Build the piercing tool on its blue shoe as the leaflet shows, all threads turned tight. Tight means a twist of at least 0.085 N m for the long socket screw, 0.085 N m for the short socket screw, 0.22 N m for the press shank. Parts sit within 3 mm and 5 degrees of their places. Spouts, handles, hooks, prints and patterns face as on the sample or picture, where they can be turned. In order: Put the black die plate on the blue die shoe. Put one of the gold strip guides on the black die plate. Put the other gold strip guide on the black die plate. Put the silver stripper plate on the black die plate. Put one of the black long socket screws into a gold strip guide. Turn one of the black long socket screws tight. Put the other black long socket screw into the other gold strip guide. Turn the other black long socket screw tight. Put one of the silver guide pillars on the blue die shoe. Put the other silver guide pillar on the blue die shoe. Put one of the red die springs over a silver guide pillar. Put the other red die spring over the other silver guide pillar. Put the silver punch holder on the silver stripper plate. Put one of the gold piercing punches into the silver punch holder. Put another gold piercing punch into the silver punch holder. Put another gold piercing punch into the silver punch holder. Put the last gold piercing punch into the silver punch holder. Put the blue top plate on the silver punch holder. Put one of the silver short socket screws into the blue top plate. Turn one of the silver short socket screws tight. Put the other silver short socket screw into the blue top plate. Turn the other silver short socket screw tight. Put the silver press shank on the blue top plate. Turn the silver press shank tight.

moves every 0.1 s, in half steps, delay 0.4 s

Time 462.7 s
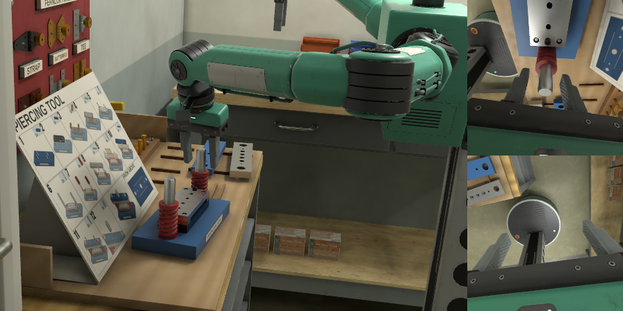C518 R534560714500600500515500599110e574525796 L490607570510596525407500538047e557550499

L523506576493490503503e464478521
L525516587493490503500
L528520591493490503504
L529524592493490503500
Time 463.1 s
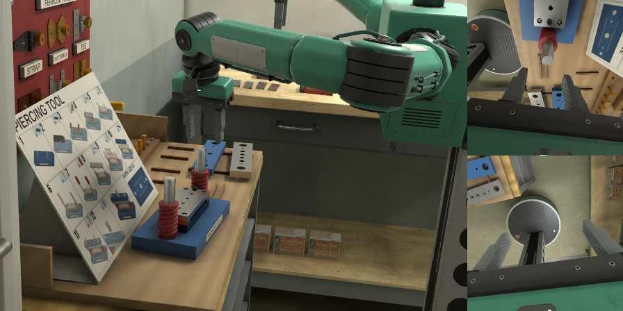C518 R534560714500600500515500599110e574525796 L492599578507597522406500533052e555546501

L529524592493490503500e432478553
L529524592494490501500e430472564
L529526592494492501505
L528528591494492501500
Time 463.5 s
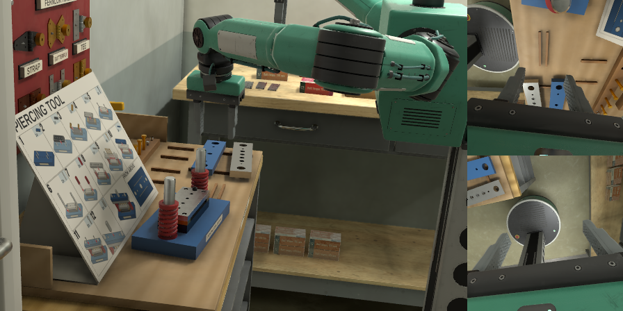C518 R534560714500600500515500599110e574525796 L497604597504599516403500526059e543542509

L528528591494490501500
L529528590493490503500
L530530588492490502500e435486603
L527532588493490500500
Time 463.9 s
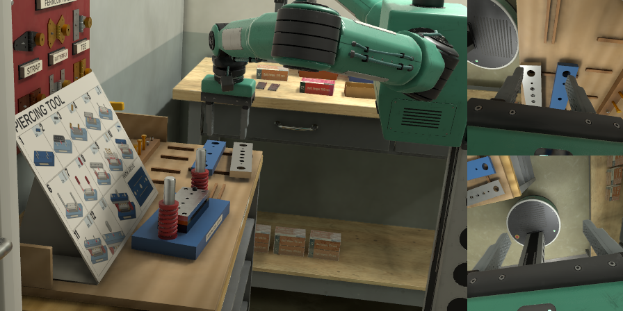C518 R534560715500600500515500599110e574525796 L503610618502599511402500519064e527537524

L526534586494490501500
L523536569494490501500
L518536551494490501500
L511532527496494502500
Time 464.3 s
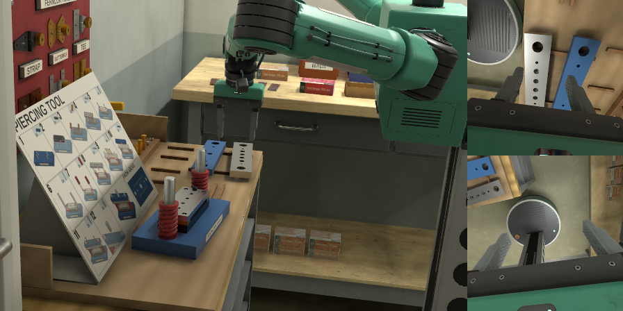C518 R534560715500600500515500599110e574525796 L509617638501600505401500511064e512534547

L506524509497496501500
L503514499
hold
hold
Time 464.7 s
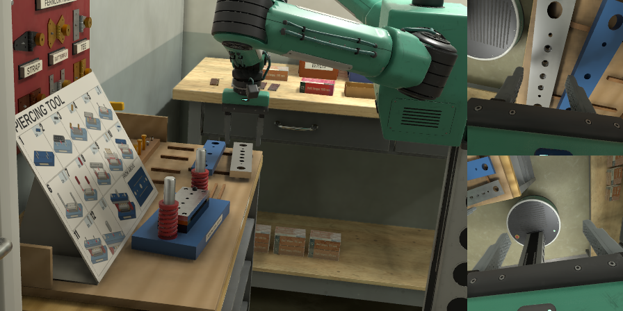C518 R534560715500600500515500599110e574525796 L513625650500600500400500505064e506537563

hold
hold
hold
hold
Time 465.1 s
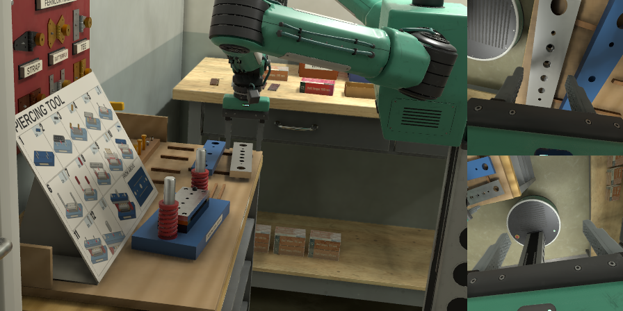C518 R534560715500600500515500599110e574525796 L513627650500600500400500504064e505538564

L499498497
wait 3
L503508499e498502506
L503516499e497504508
L503524499
L501530498
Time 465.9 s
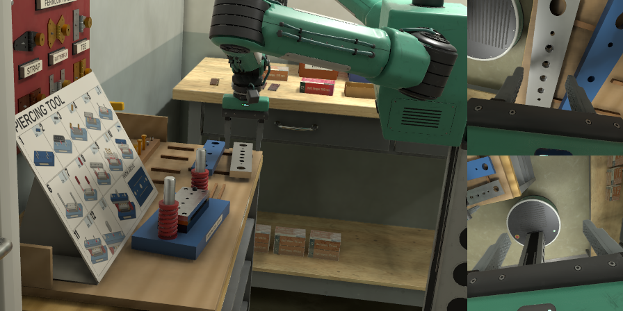C518 R534560715500600500515500599110e574525796 L512627650500600500400500504064e505538564

L501526498
L501518498
L503508499
hold
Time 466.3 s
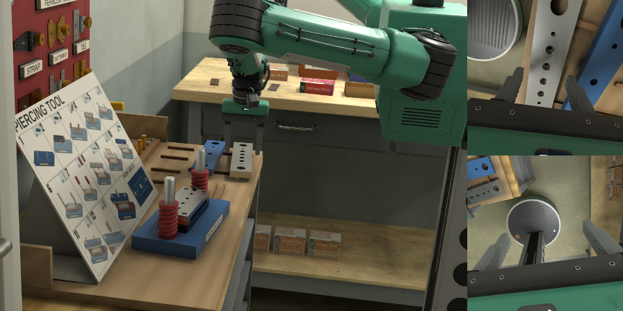C518 R534560715500600500515500599110e574525796 L513631650500600500400500504064e504541565

hold
L501498498502500501460
L501498498502500501460
L501498498500500500460
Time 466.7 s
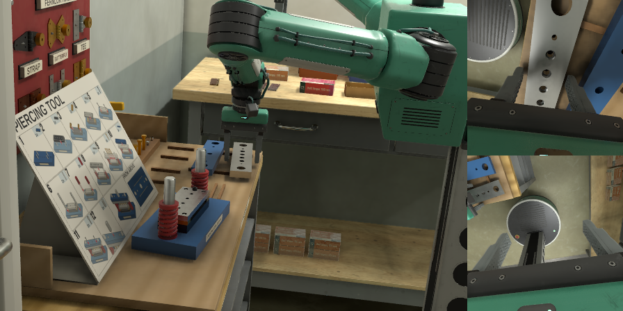C518 R534560715500600500515500599110e574525796 L513635650500600500400500504064e504542566

L501498498500500500490
L501498498500500500490
L501498498500500500490
hold
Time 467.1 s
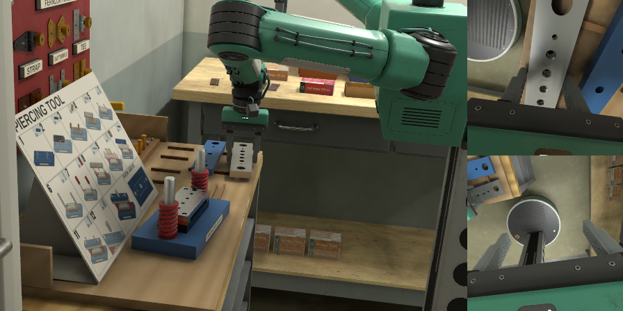C518 R534560715500600500515500599110e574525796 L513635650500600500400500504049e504542566

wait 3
L503492499
L502484497
L500468486500498500500
L496454471500496500500
L492438448500494500500
L491430428500492500500
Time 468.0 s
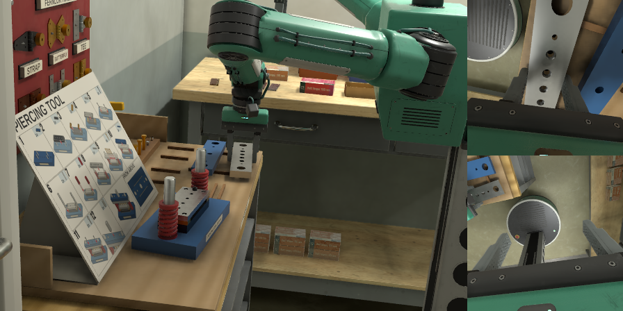C518 R534560715500600500515500599110e574525796 L513634650500600500400500504050e504542565

L489430417500492500500e546468411
L486434413500494500500e553472408
L486436413500494500500e558478411
L487438412e562486412
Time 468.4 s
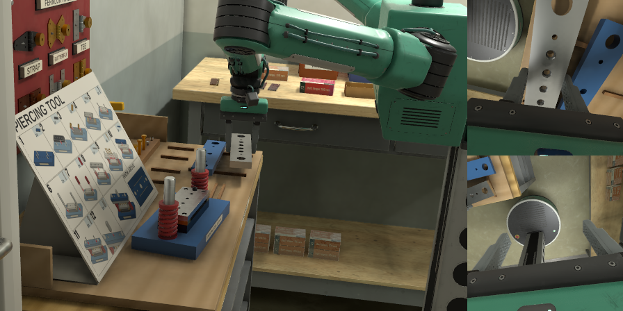C518 R534560715500600500515500599110e574525796 L511623640500600500400500499050e510536552

L487442409499496502500e566496414
L485444408e569502419
L484448407500500500500e572508423
L482452406500502500500e572512430
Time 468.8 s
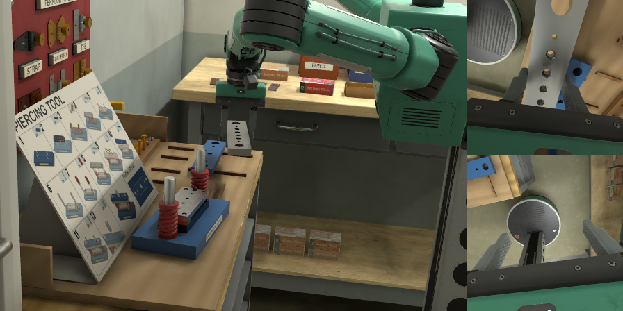C518 R534560715500600500515500599110e574525796 L507611620501600500400501495050e522532532

L479460403500504500500e570520436
L474466403500506500500e564528445
L470472402500508500500e559530453
L468478401499510502500e555524462
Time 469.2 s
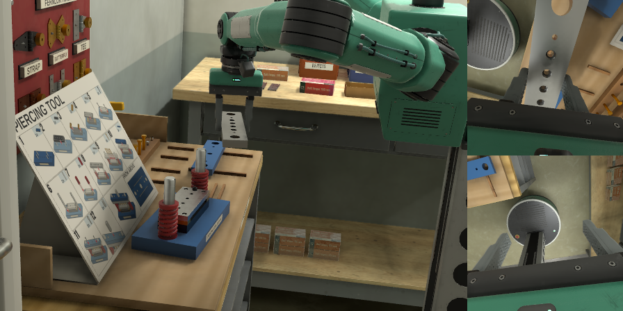C518 R534560714500600500515500599110e574525796 L504601600500600500400500495050e539533514

L464484400499512502500e547524469
L461488404499514502500e538526475
L460494405500516500500e528522483
L459498407500518500500e523516487
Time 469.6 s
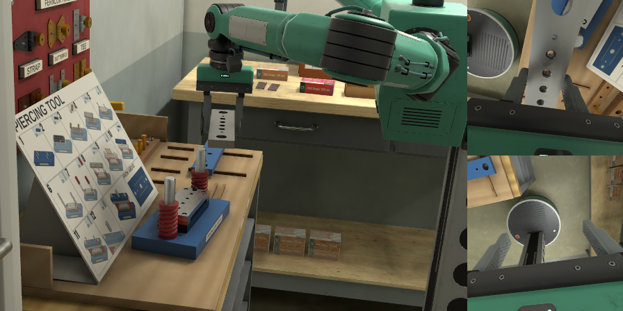C518 R534560714500600500515500599110e574525796 L497596578500600501400500502050e553540503

L465502420499518502500
L473506440499516502500
L483508464497512501500
L493510486497508501500
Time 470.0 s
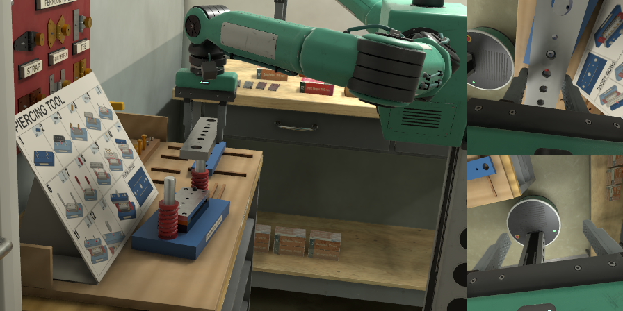C518 R534560714500600500515500599110e574525796 L488596556501600501401501515050e561545498

L499504497
hold
hold
hold
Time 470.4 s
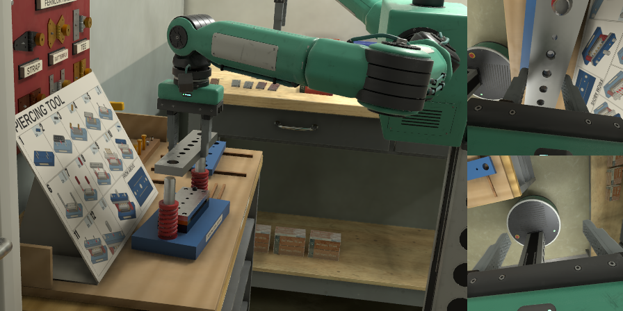C518 R534560714500600500515500599110e574525796 L484600547501600500403500524050e562547497

hold
L502490504
L503490507
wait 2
L503490502
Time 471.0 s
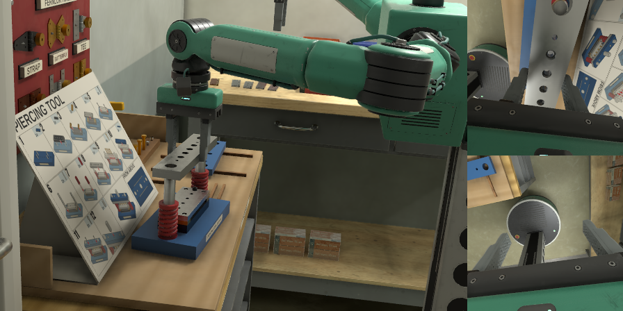C518 R534560714500600500515500599110e574525796 L484601547500600500403500524050e562548497

hold
L503492502
L503496502
L503498502
L503500502
L503500502
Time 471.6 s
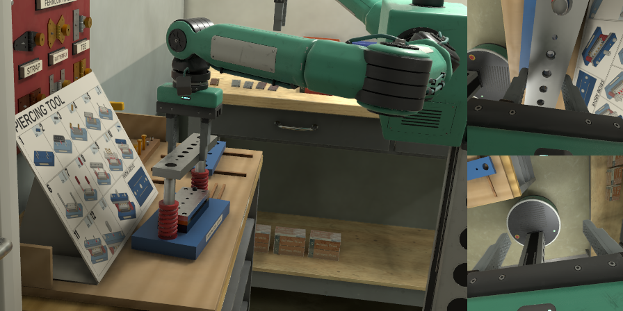C518 R534560714500600500515500599110e574525796 L484601548500600500403500525050e562547497

L503500502
L503498502
L503498502
L503498502502500501500
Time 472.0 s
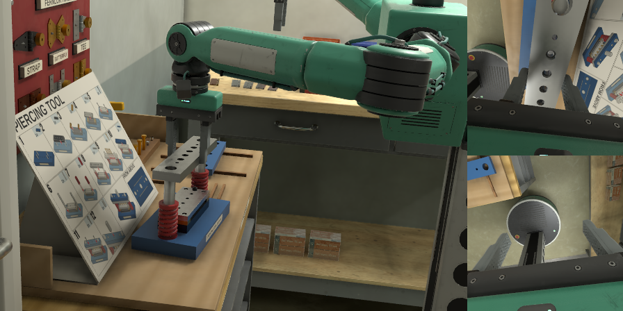C518 R534560714500600500515500599110e574525796 L484603548500600500403500525050e562548497

hold
hold
hold
L503498502
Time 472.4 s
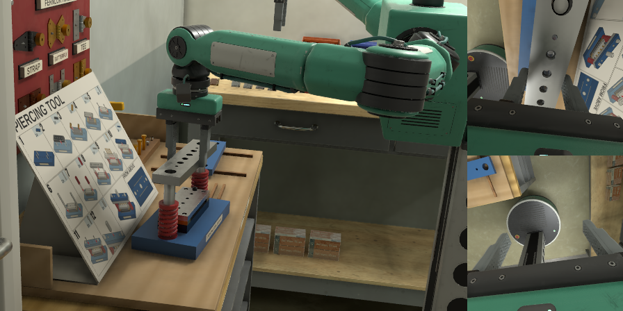C518 R534560714500600500515500599110e574525796 L484604548500600500403500525050e562548497

L503506502
L503514502
L503518502
L504518501
L503516502
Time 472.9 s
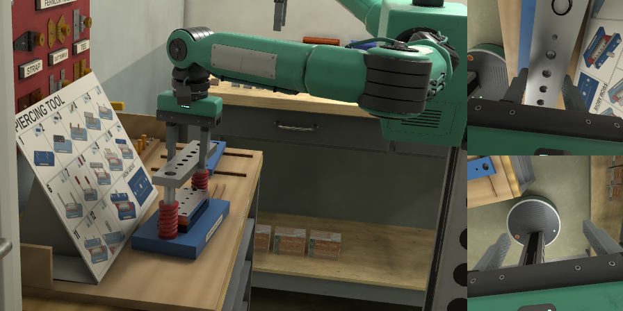C518 R534560714500600500515500599110e574525796 L484605548500600501403500525050e563549497

L503510502
L502506501
L502502501
L503500502
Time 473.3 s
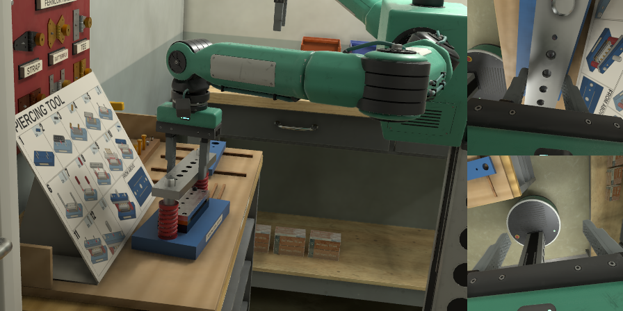C518 R534560714500600500515500599110e574525796 L484611548500600501403499525050e562550497

hold
hold
L503500502500500500512
L504498501
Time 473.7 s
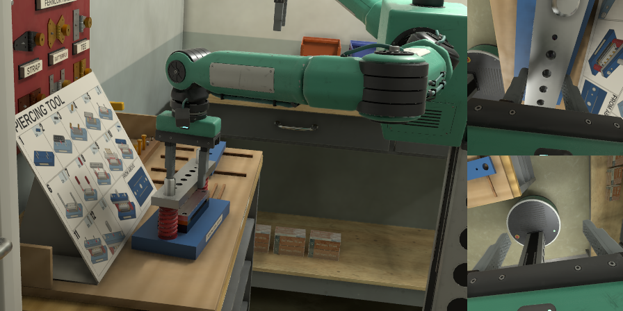C518 R534560714500600500515500599110e574525796 L484614548500600500403500525050e562550497

hold
L502496501
hold
hold
hold
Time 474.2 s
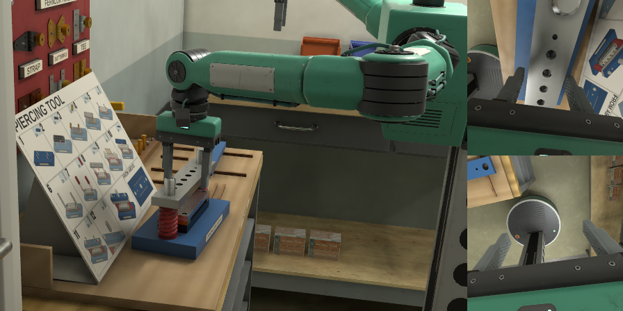C518 R534560714500600500515500599110e574525796 L484614548500600501403500525062e562550497

hold
hold
hold
L503498499
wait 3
L502492501
L502486501
L502474501
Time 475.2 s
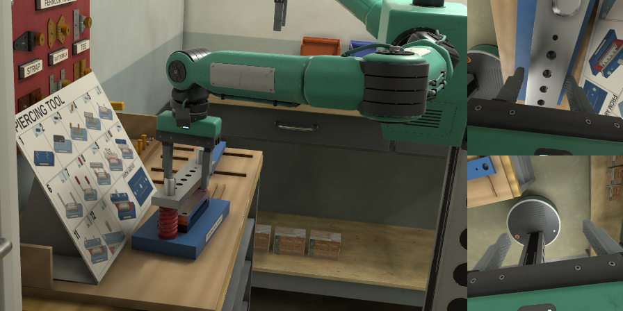C518 R534560714500600500515500599110e574525796 L484614547500600501403500525062e562550497

L499466504e495484504
L488466521
L475470541500500500490
L461480565
L454486585498500499485
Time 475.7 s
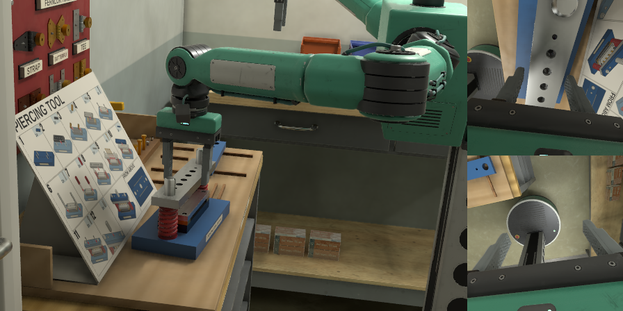C518 R534560714500600500515500599110e574525796 L484610547500600501403500525062e562549497

L458494597
L462498602499498502490
L470502605501496503500e425474565
L472506605502496501494e430474568
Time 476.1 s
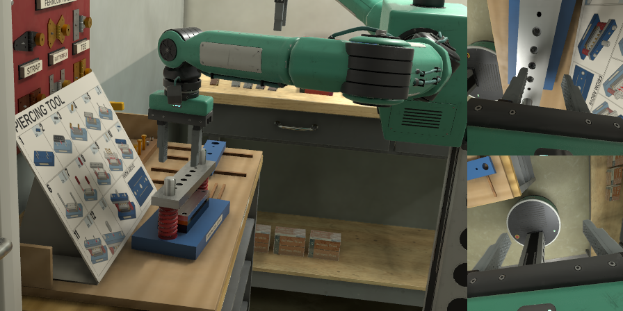C518 R534560714500600500515500599110e574525796 L477605558500600501403500525043e549542505

L472510605500496500500
L471514603500494500500
L465516602502494501500
L459518600502494501500
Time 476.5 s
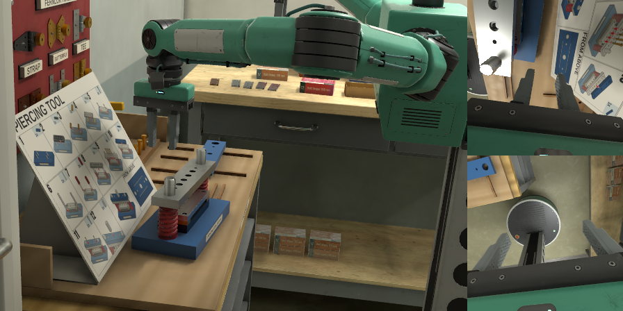C518 R534560714500600500515500599110e574525796 L468606581500600500403500523026e532536519

L455520595502494501500
L451522590501494503500e445508595
L453526577499494502500
L460528560500494500500
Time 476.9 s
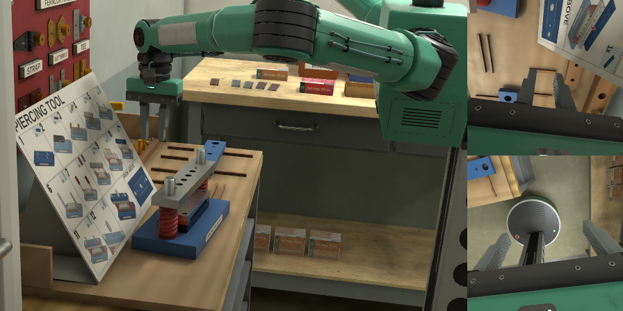C518 R534560715500600500515500599110e574525796 L460609604501600500402501519026e518536537

L475526534502496501500
L489522512
L497512501
hold
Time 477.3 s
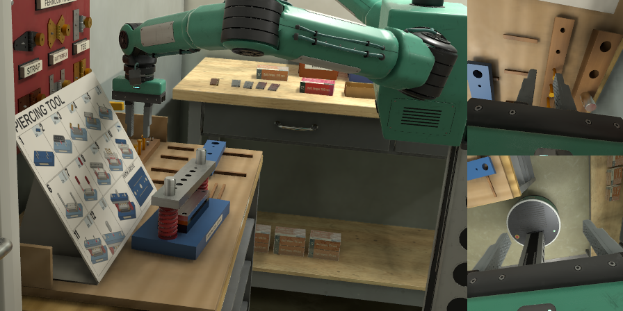C518 R534560715500600500515500599110e574525796 L450615623501600499401501514026e508539555

L501498498
hold
hold
hold
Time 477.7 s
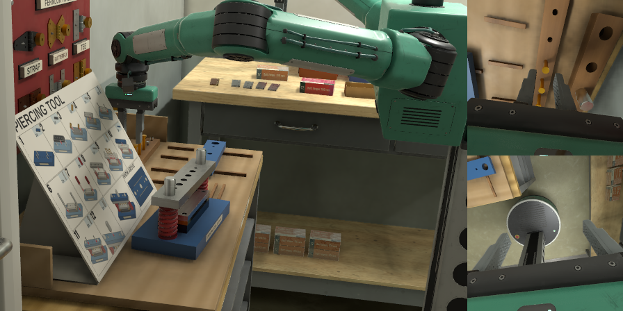C518 R534560715500600500515500599110e574525796 L447620626500600500401500513026e506541558

L502498497
L503498495
L502498497
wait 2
L503510499
